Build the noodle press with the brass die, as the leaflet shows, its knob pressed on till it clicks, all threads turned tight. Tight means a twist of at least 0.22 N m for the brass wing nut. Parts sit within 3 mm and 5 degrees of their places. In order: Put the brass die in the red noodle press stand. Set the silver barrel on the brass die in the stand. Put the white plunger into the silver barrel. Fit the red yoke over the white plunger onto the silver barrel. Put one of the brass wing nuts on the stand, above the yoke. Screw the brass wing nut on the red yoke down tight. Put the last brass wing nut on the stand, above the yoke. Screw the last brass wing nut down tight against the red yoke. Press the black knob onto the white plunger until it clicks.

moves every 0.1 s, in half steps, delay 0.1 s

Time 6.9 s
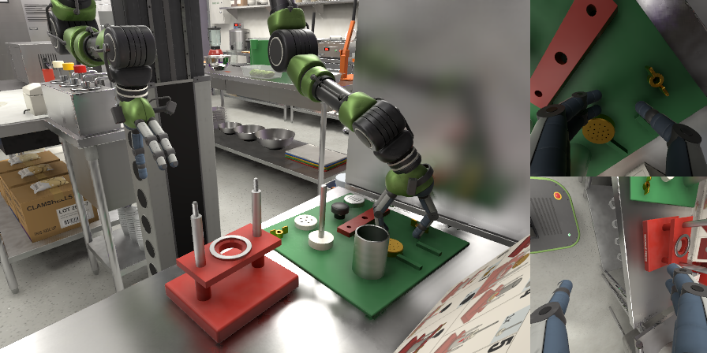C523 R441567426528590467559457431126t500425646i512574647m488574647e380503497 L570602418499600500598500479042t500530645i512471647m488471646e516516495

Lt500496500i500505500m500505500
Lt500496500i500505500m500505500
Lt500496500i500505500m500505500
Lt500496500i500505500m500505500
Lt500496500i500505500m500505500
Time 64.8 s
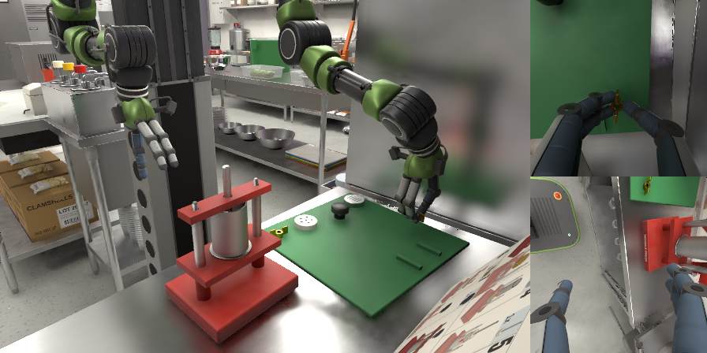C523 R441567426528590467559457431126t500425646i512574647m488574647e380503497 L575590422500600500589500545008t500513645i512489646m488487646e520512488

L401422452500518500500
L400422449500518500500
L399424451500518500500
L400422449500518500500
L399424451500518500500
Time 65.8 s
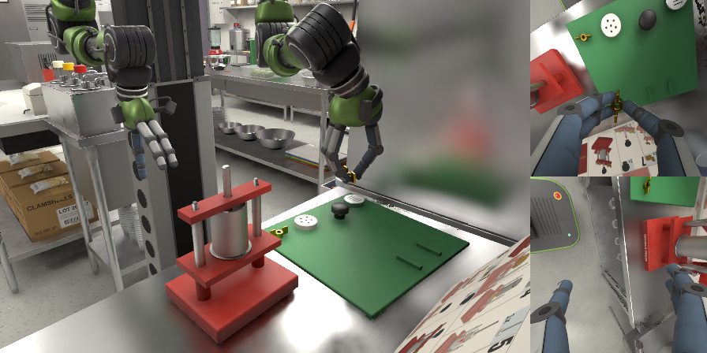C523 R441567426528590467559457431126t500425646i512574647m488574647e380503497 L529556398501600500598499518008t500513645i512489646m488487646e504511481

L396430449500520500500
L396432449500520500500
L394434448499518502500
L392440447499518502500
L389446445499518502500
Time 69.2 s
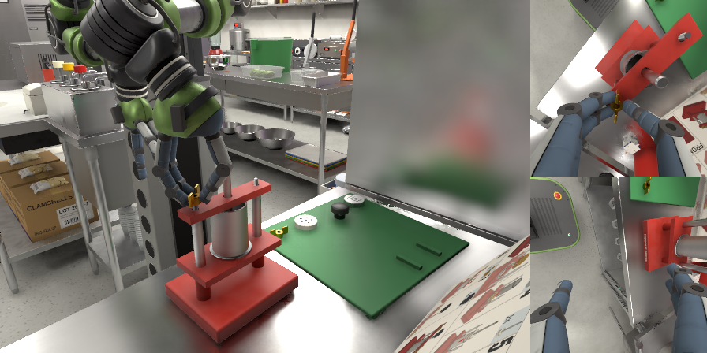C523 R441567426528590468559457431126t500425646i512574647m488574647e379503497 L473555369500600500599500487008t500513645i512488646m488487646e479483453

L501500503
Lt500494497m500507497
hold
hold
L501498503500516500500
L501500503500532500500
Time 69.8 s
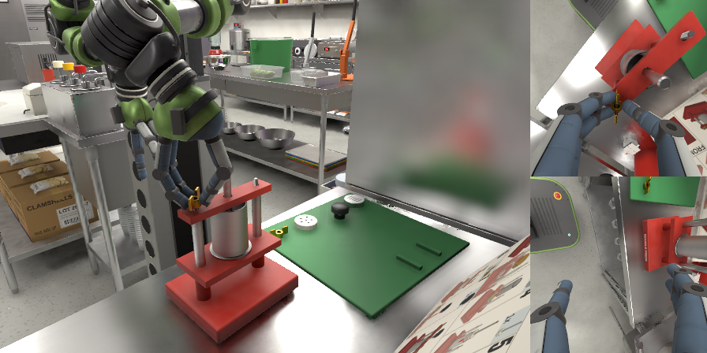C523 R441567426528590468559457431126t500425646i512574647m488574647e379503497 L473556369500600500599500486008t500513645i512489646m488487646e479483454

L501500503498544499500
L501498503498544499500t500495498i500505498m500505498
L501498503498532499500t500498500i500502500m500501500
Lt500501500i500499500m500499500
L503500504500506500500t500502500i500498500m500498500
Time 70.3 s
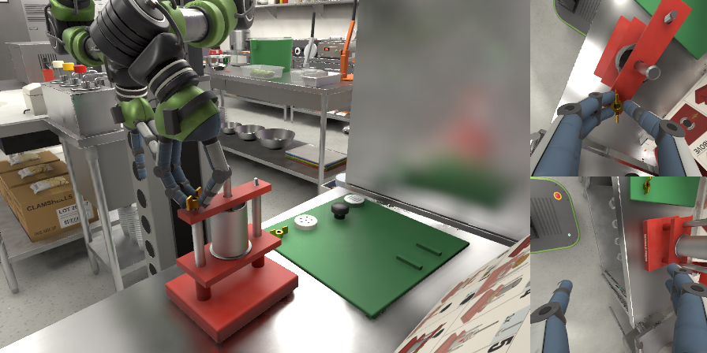C523 R441567426528590468559457431126t500425646i512574647m488574647e379503497 L473556369500600500592499460010t500514645i512488647m488487646e480491459

Lt500503500i500497500m500497500
Lt500504500i500496500m500496500
L501498503t500510500i500487499m500488500
Lt500509500i500489499
Lt500507500i500492500m500493500
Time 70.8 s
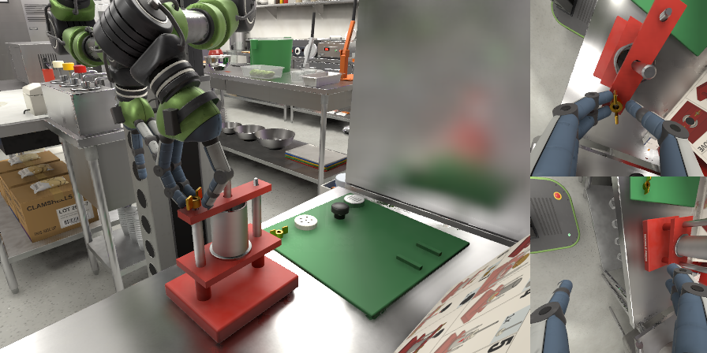C523 R441567426528590468559457431126t500425646i512574647m488574647e379503497 L474556369500600500591500459026t500522645i512479646m488479646e480491459

hold
hold
hold
L488490505500514500500
L477484506500526500500
L462484499500524500500
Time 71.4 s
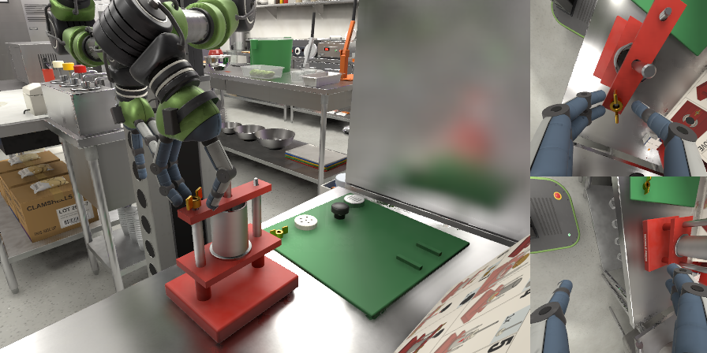C523 R441567426528590468559457431126t500425646i512574647m488574647e379503497 L472555369500600500588500453035t500527645i512474647m488475646e480492460

R500498504 L453490492500514500500
L448496500
L450498519
L466500541t500498500
L487500556
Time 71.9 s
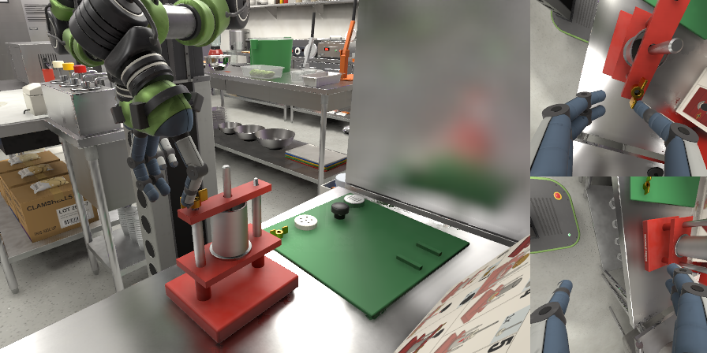C523 R441567426528590468559457431126t500425646i512574647m488574647e379503497 L463554369500600500585500448038t500529645i512474647m488475646e476491461

L518500556t500497500
L541500543t500497500
L553500516t500497500
L554500487
L537500463t500501500
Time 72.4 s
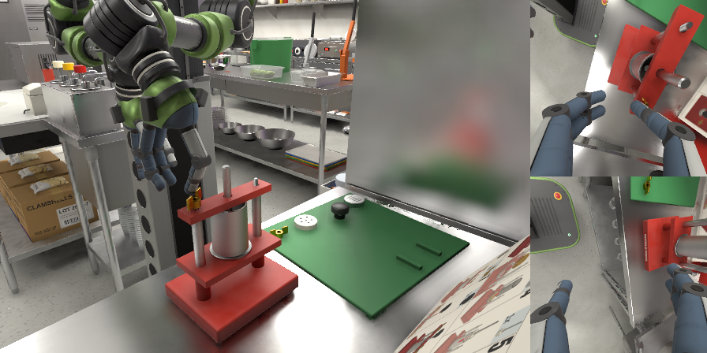C523 R441566426528590467559457431126t500425646i512574647m488574647e379503497 L468554377500600500585500447032t500524645i512474647m488475646e480500468

L516500447t500504501
L488500449
L464498461t500506501
L448498487t500504501
L444498512t500502500
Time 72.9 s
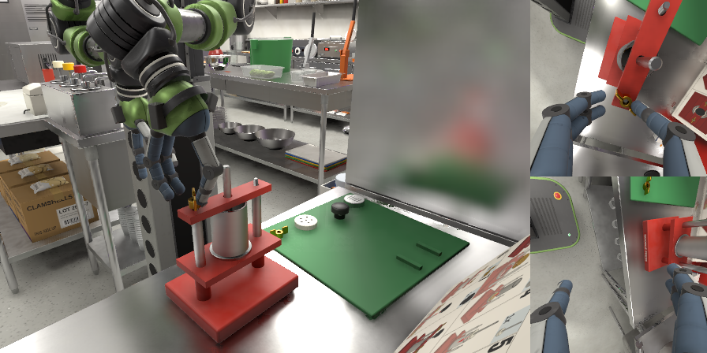C523 R441567426528590467559457431126t500425646i512574647m488574647e380503497 L468554368500600500585500448037t500529646i512474647m488475646e477490459

L460498538
L481498555t500497499
L512498556t500495499
L537500546t500494499
L553500520
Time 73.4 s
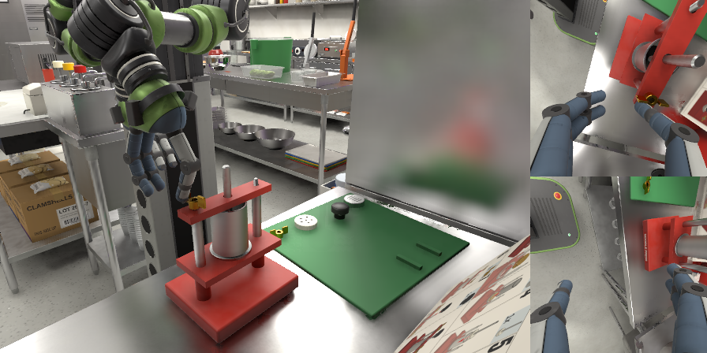C523 R441567426528590468559457431126t500425646i512574647m488574647e379503497 L464554376500600500585499447036t500527645i512474647m488475646e478498467

L556502492
L541500467t500501500
L521500450
L492500449t500504501
L468498457t500505501
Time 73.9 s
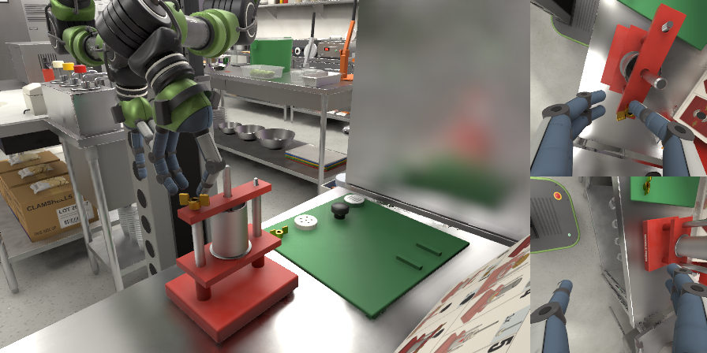C523 R441566426528590467559457431126t500425646i512574647m488574647e380503497 L471554372500600500585500448032t500523644i512474647m488475646e480494463

L449498481t500504501
L445498506
L458498535
L478498552
L509498556t500496499
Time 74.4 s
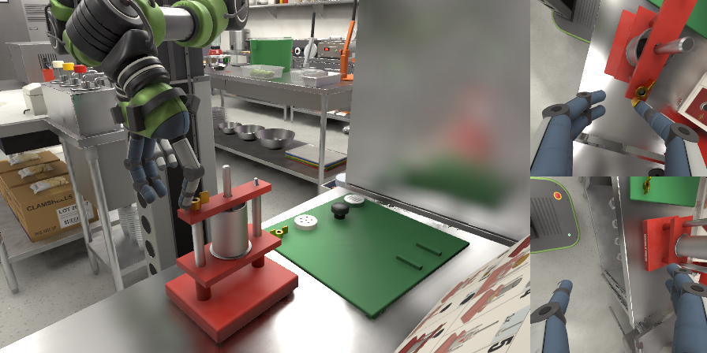C523 R441567426528590468559457431126t500425646i512574647m488574647e379503497 L462555372501600500585500448039t500531646i512474647m488475646e476493463

L535498547
L551500524t500496499
L555502497t500498500
L545502469
L525500452t500502501
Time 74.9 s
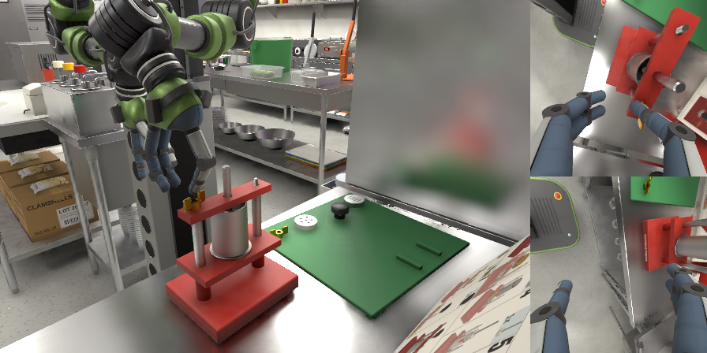C523 R441566426528590467559457431126t500425646i512574647m488574647e379503497 L470555376500600500585500447031t500523644i512474647m488475646e480499467

L497500449t500504501
L470498453t500506502
L451498477
L443498502t500502501
L455498531
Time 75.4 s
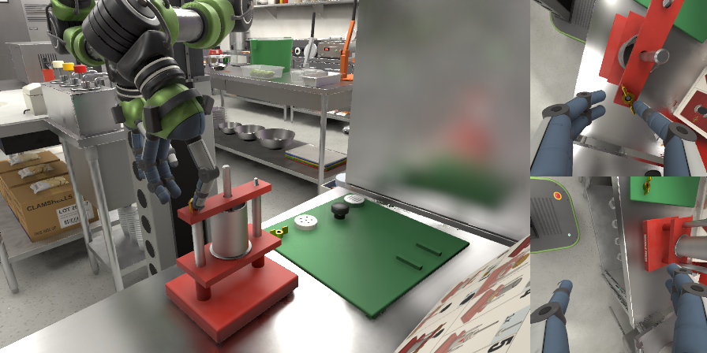C523 R441567426528590468559457431126t500425646i512574647m488574647e380503497 L466555368501600500585500448038t500530647i512474647m488475646e477490459

L475496550t500498499
L505498556t500496499
L528498550t500495498
L549500527t500496499
L555500501t500498499
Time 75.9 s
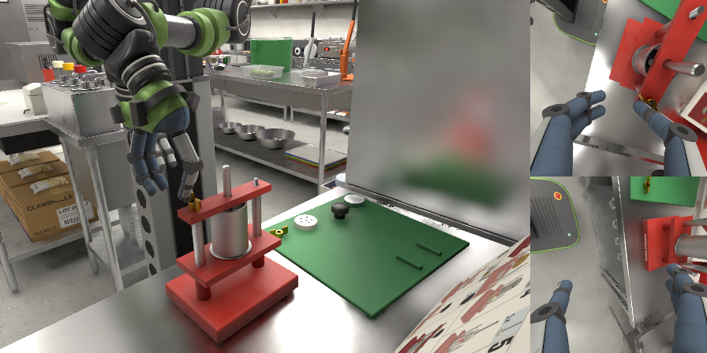C523 R441566426528590467559457431126t500425646i512574647m488574647e379503497 L465555377500600500585500447034t500526645i512474647m488475646e479499469

L546502472
L528500454
L499500448t500504501
L476498454
L468498470t500505501
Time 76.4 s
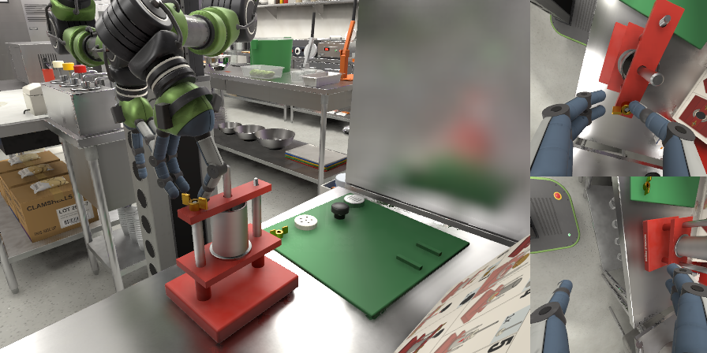C523 R441567426528590467559457431126t500425646i512574647m488574647e380503497 L471555371500600500585500448033t500525645i512474647m488475646e479493461

L472498488t500502501
L482498500
L489496503
Lt500497500
Lt500496499
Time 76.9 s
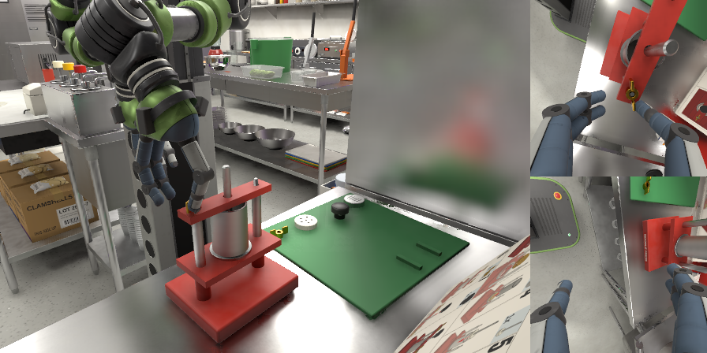C523 R441567426528590468559457431126t500425646i512574647m488574647e379503497 L467555368501600500585500448040t500531646i512474647m488475646e477490459

Lt500495499
Lt500494499
Lt500494499
Lt500494499
Lt500494499
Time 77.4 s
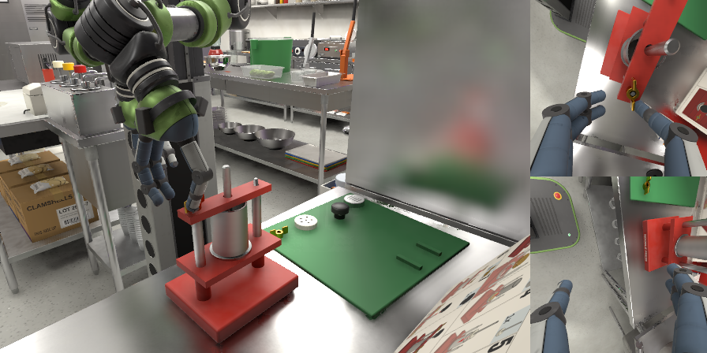C523 R441567426528590468559457431126t500425646i512574647m488574647e379503497 L467555368500600500585500448037t500529646i512474647m488475646e477490459

hold
Lt500494499
hold
L504498502500502500500
L515500497500506500500t500495498
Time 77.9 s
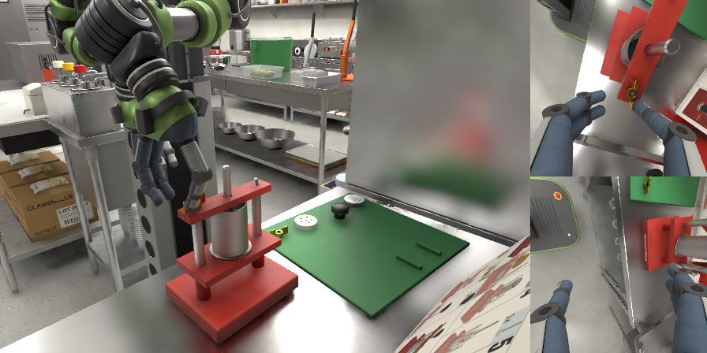C523 R441567426528590468559457431126t500425646i512574647m488574647e379503497 L467555368500600500585500447036t500527646i512474647m488475646e477490459

L524502497500510500500
L532502503498512499500
L530504511497512501500i500502500m500501500
L527508518499510502500t500493498i500507498m500507498
L520506517500508500500t500499501i500503500m500502500
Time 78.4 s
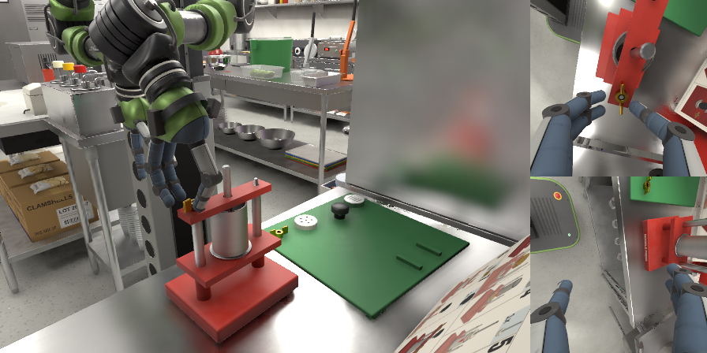C523 R441567426528590468559457431126t500425646i512574647m488574647e379503497 L472556368500600500581499441030t500523644i512475647m488475646e481494462

Lt500491498i500508498m500508498
Lt500505502i500499501m500499501
hold
L498498504t500500502i500502501m500502502
Lt500497501m500503501
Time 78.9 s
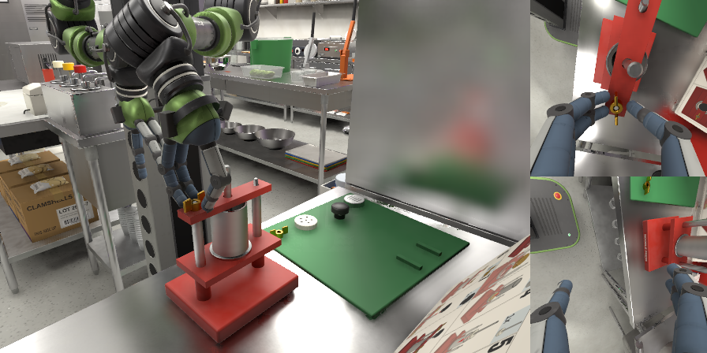C523 R441567426528590468559457431126t500425646i512574647m488574647e379503497 L474557369501600500579499439027t500522645i512478646m488479646e482496463

Lt500496500i500505500m500504500
Lt500495500i500505500m500505500
Lt500495500i500505500m500505500
Lt500495500i500505500m500505500
Lt500499500i500505500m500505500
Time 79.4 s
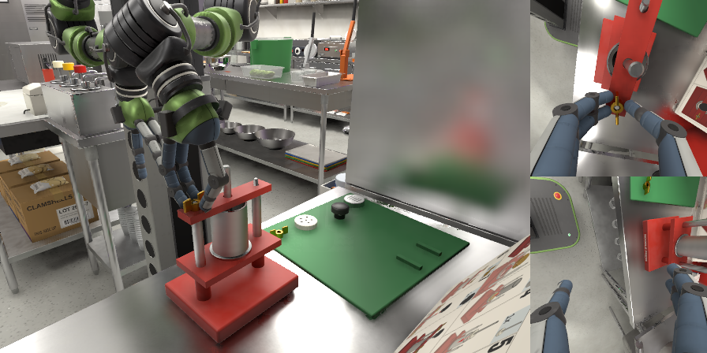C523 R441567426528590468559457431126t500425646i512574647m488574647e379503497 L474557369500600500579499439012t500515646i512486647m488485647e482496463

Lt500501500i500505500m500501500
Lt500493497i500505498m500506498
Lt500477489i500515493m500517493
Lt500465478i500525486m500527486
Lt500463474i500529483m500530483
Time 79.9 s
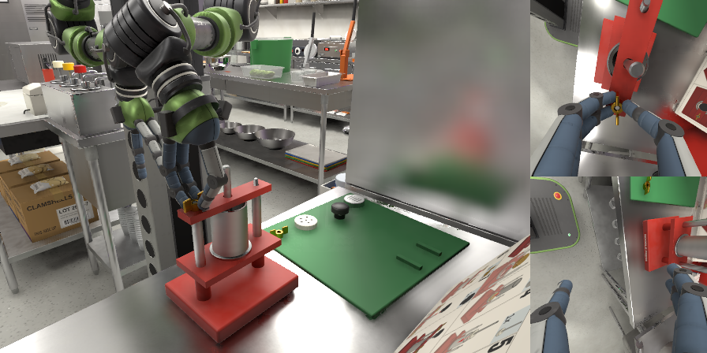C523 R441567426528590468559457431126t500425646i512574647m488574647e379503497 L474557369500600500580500440006t500511644i512490646m488487646e482496463

Lt500465476m500531483
hold
Lt500466477i500527484
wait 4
L497498501
hold
hold
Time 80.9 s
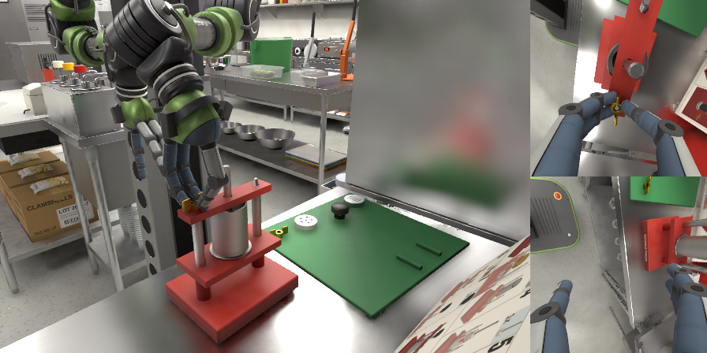C523 R441567426528590468559457431126t500425646i512574647m488574647e379503497 L474557369500600500580500440005t500511644i512491646m488487646e482496463

hold
L498498499498516499500
L498498499498530499500
L498498499498542499500
L498498499500546500500
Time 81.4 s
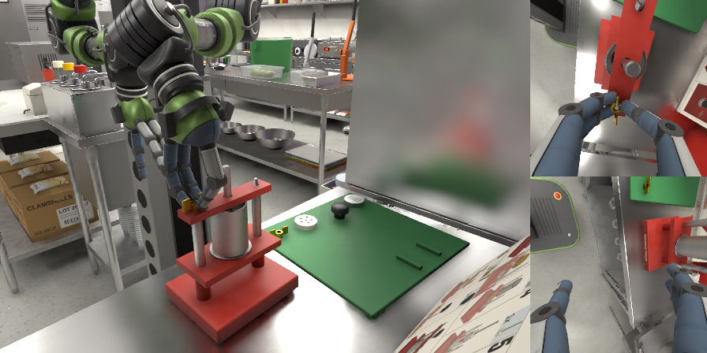C523 R441567426528590468559457431126t500425646i512574647m488574647e380503497 L474557369500600500571500430005t500511644i512490646m488487646e483498465

L498498499500546500500
L498498499498544499500
L498498499498536499500
L498498499498528499500
L498498499498522499500
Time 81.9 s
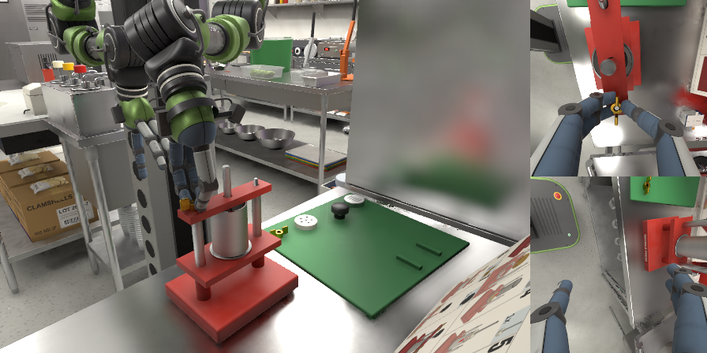C523 R441567426528590467559457431126t500425646i512574647m488574647e380503497 L474557369500600500549500413005t500511644i512490646m488487646e485501468

L498498499498518499500
L498498499498518499500
L499498502500500500500
hold
hold
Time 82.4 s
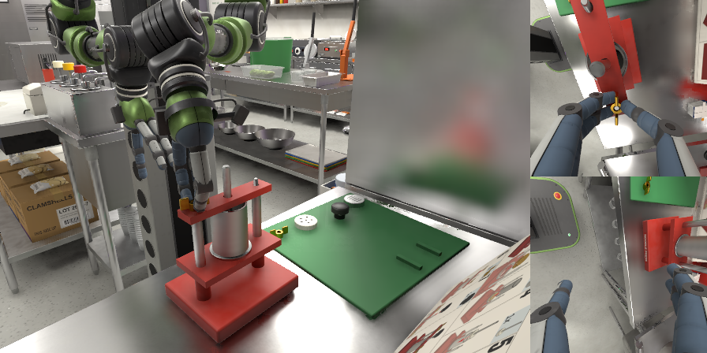C523 R441567426528590467559457431126t500425646i512574647m488574647e380503497 L474557369500600500543500410005t500511644i512490646m488487646e486501469

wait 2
Lt500470481i500526486m500529485
Lt500485493i500512495m500514495
Lt500501500i500499500m500500501
Lt500502500i500498500m500498500
Lt500502500i500498500m500497500
Lt500503499i500497499m500497499
